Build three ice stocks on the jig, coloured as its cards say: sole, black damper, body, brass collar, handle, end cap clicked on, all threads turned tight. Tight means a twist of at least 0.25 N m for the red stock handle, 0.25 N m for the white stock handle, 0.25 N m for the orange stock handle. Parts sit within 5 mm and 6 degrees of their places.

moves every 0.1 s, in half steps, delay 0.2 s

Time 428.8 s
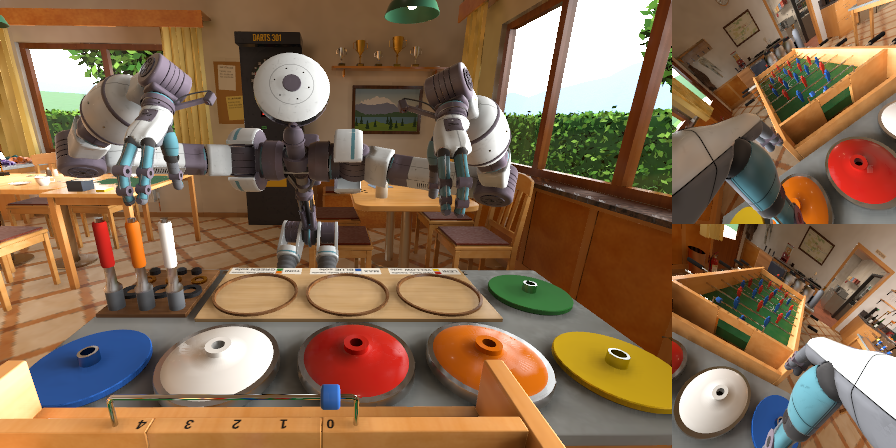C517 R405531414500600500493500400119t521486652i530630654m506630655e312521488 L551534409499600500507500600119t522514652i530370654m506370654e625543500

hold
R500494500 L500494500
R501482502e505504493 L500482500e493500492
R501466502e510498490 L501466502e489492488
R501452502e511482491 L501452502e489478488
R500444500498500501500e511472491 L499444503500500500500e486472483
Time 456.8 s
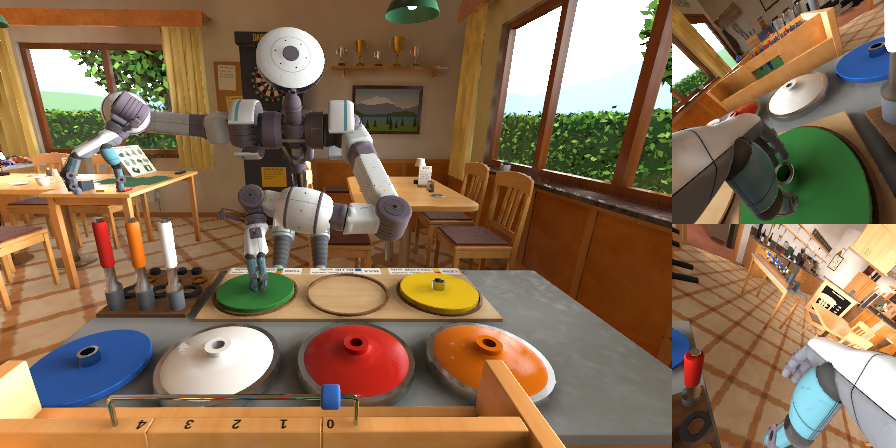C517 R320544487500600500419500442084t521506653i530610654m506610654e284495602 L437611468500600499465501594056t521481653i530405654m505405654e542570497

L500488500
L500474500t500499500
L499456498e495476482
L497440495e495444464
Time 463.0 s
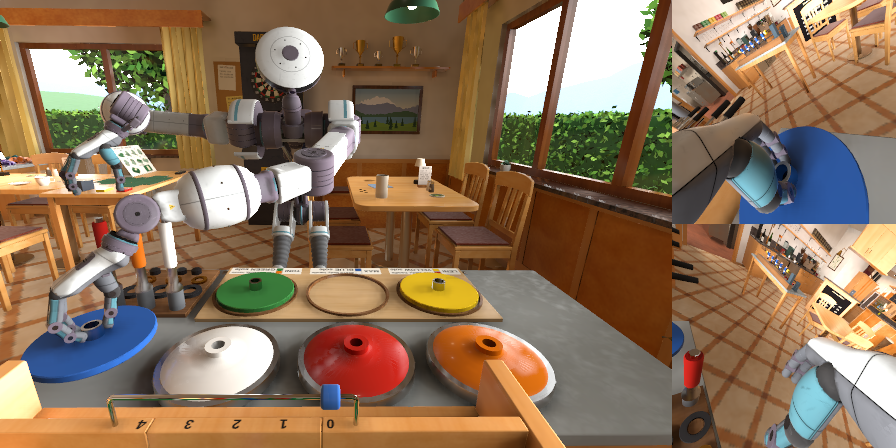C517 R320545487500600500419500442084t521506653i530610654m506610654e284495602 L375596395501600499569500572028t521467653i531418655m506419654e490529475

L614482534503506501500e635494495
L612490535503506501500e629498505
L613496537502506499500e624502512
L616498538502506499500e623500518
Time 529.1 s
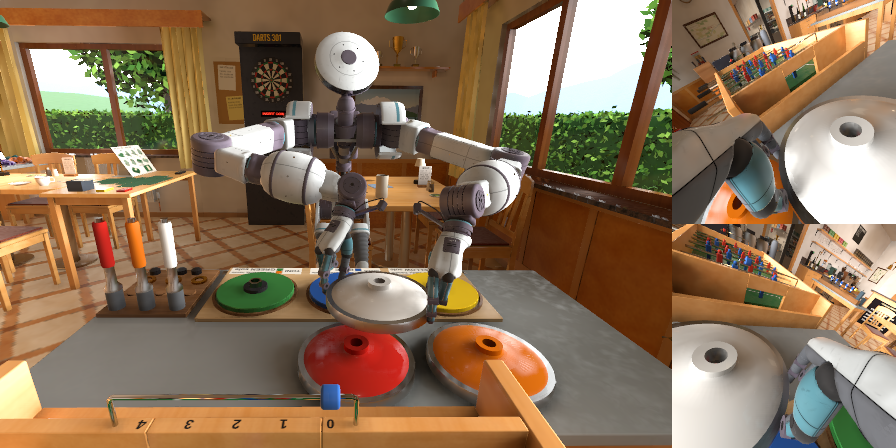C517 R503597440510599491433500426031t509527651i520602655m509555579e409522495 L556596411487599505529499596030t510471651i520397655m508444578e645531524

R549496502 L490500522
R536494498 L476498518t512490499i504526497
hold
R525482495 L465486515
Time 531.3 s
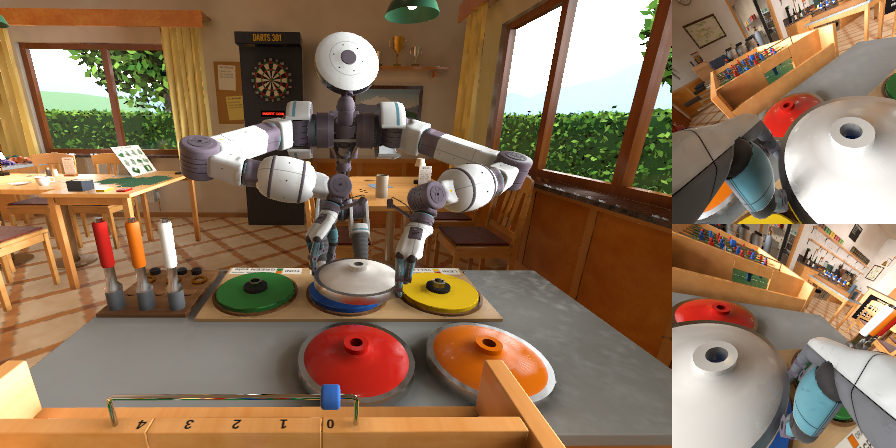C517 R487603480510599491433500426031t509528651i520603655m509555579e390522505 L539601450487599504528500596030t508471651i520397655m508444578e652537535

R505498518 L445504549
R516504500 L456510532
R524502489 L464510522
R525498488 L465502520
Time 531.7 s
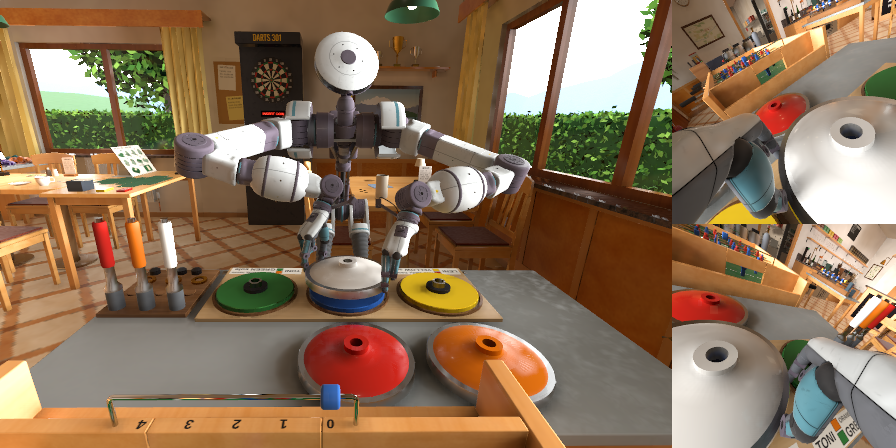C517 R482606487510599491433500426031t509528651i520603655m509555579e386523508 L534605457488599504529499596030t508471651i520397655m508444578e651540535

R525492488 L466496521e496498493
R525490491 L464494522
R525490488 L463494521
R525490488 L465494520
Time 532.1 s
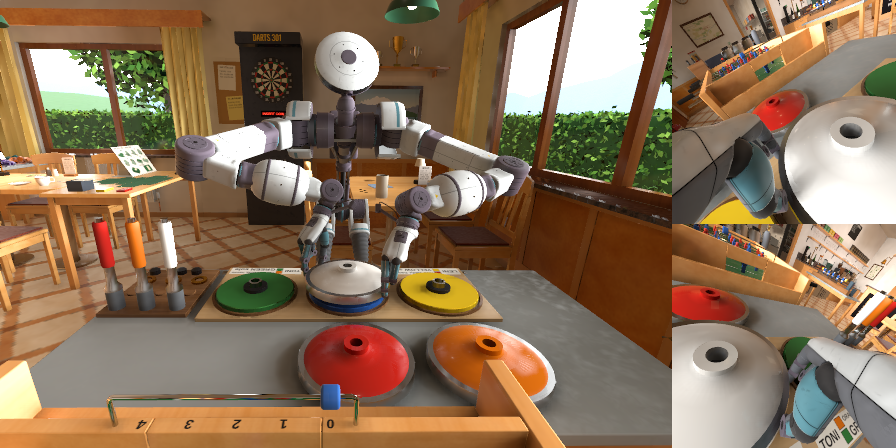C517 R482609487510599492433500426031t509528651i520603655m509555579e386525508 L535608457487599505529499596030t509471651i520397655m508444578e651540535

R527488487
R525484488 L465488520
hold
hold
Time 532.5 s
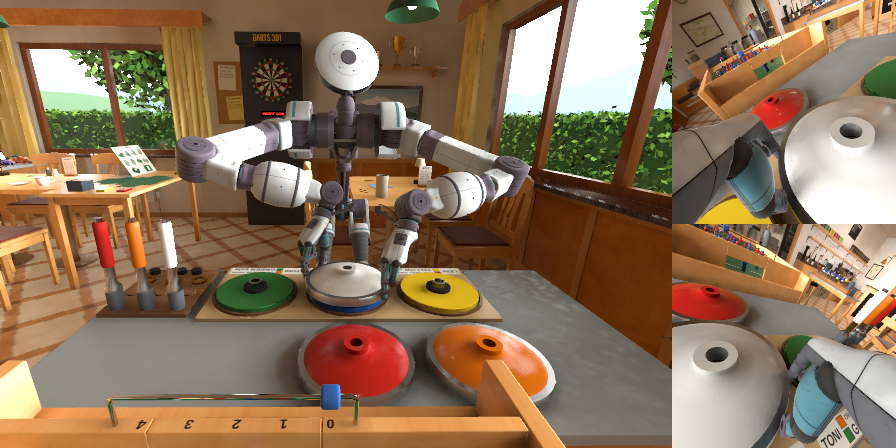C517 R482610487510599492433500426031t509528651i520603655m509555579e386526508 L535609457487599505529499596030t508471651i520397655m508444578e651541535

R525486488 L465490520
R525494488 L465498520
R524498489 L469502518
R518496492t511507500i503478498m500501500 L474500515t512490499
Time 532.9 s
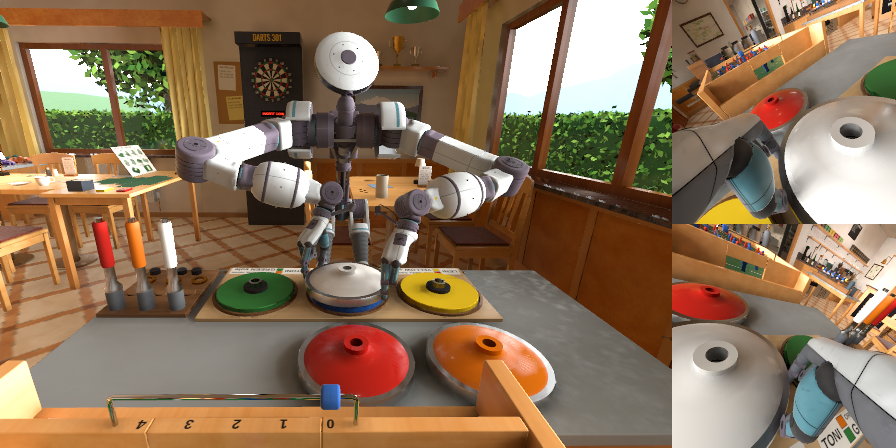C517 R482612487510599491433500426031t509528651i520603655m509555579e386526508 L534610457487599505529499596030t509471651i520397655m508444578e651542535

R510492497t510503501i502483499m500500503 L483496510t511495500i503520498m500501504
R501492502t509495502i502491500m500498508 L494494506t513505502i502510499m500501507
R491494508t511489502i501497500m500499509 L506494499t512512502i501502500m500502510
R484494512t508490501i501499499m500500508 L517494490t509511502m500500508
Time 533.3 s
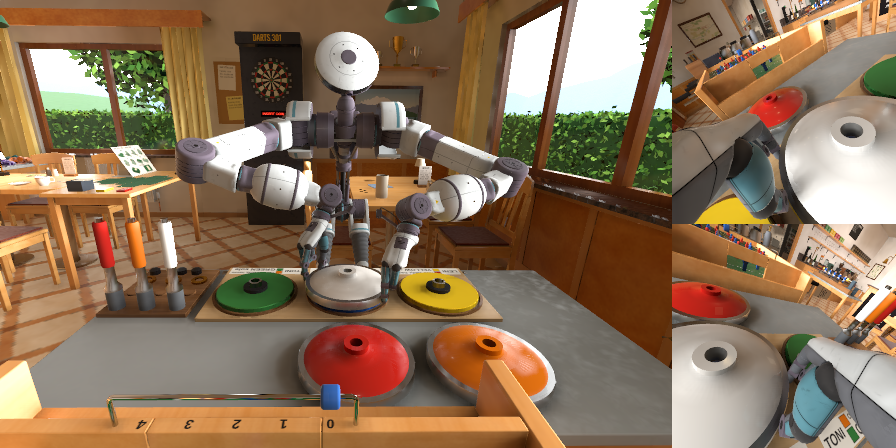C517 R481613487511599491434500425032t511526652i520601655m509554583e385527509 L535612457486599505531499595031t511474651i521399655m508445582e651542536

R480494514t510490501m500501507 L523494487t510510501m500500507
R481494511 L523494487t507506501
R489496504t502499500i500501500m500500502 L512496493t502501500
Rt499501500 L505498497t498499500m500500501
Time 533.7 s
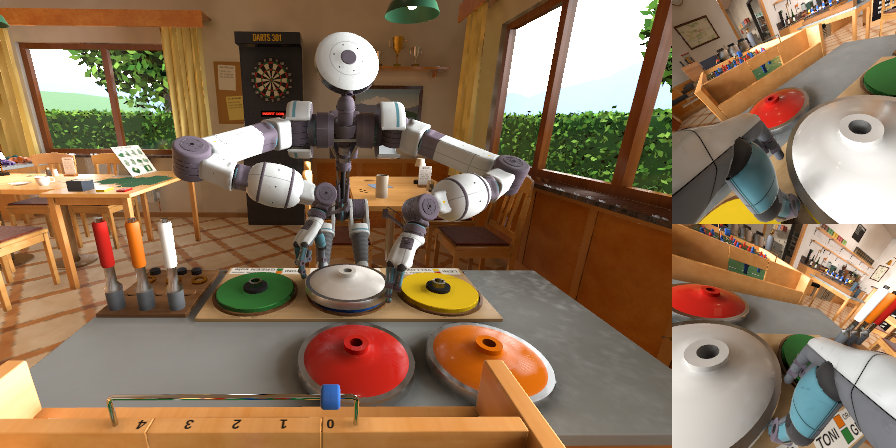C517 R478612490512599490436500423043t523514653i521600654m509555593e381526512 L539611455485599505533500594043t523486653i521400655m508446592e653540538

Lt498498500
Rt499501500
R500498500 L500496500
R500486500500502500500 L499486498500502500500
R498472501500504500500 L500472496500504500500e503480494
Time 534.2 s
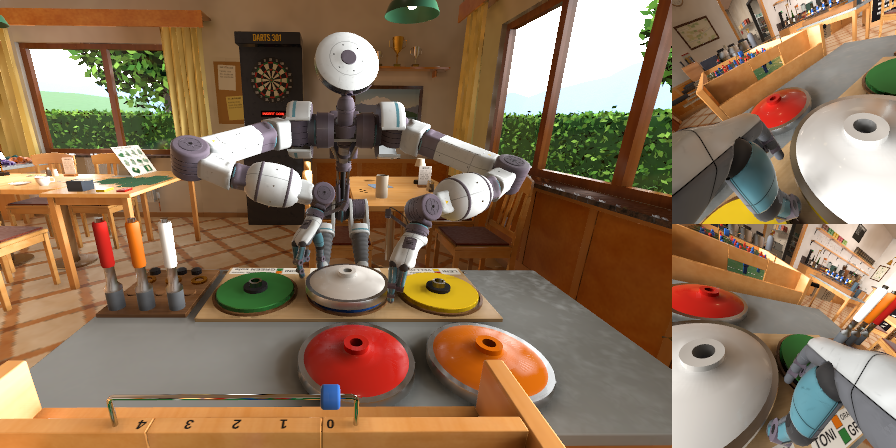C517 R477612490512599490436500423042t521515653i521600654m509554593e380526513 L539611455485599505533500594041t522485654i521400655m508446593e653540538

R497452499500506500500 L501456486500506500500e503470489
R492440498500506500500t500502500i500498500 L500444472500506500500t499499500i500502500
R476428490500506500500t500501500i500499500e479452512 L500442447500506500500t499500500i500501500
R461430481500508500500t500505500i500495500m500500499 L498448423500508500500t500494499i501506499m500500499
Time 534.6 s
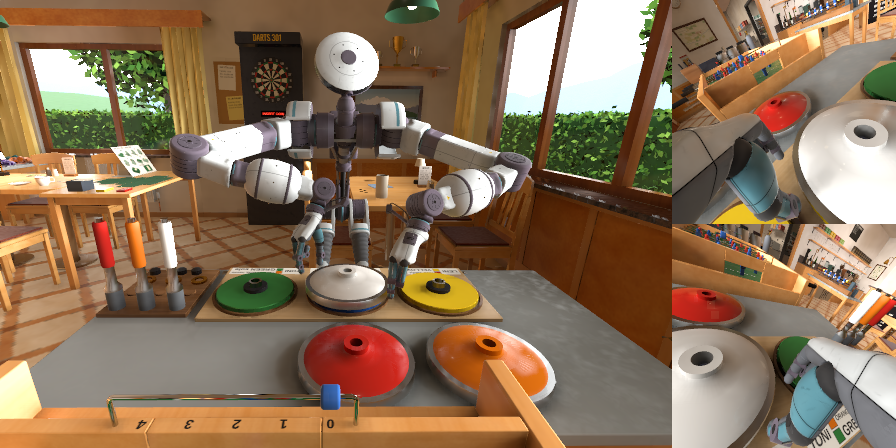C517 R477605490512599489434500425042t521515653i521600654m509554593e379522513 L539604453485599505536500593041t522485654i521400655m508446593e654535536

R455454452500508500500t500501500i500499500m499500500 L497462401500508500500t500499500i500501500m500500501
R460486426501506502500i500499500m500500501 L496480392500508500500t500497500i500501500m500500501e454488443
R481506402501506502500t500506500i500494500m500500499 L498496386500506500500e449492442
R508510392500508500500t500501500i500499500m501500500 L498502384500506500500e444496442
